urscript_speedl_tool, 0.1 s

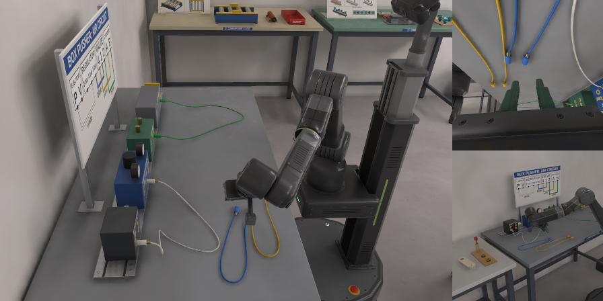R 58 703 876, -12 76 64, -98 -1 -17, 29. Base. Camera 791, 1 53 85, 100 -3 0

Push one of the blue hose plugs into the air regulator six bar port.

speedl(in_tool([0.011, -0.004, 0.025, 0.00, 0.00, 0.00]), a=5)
rq_move(189)
set_base([0.000, 0.000, 0.00])
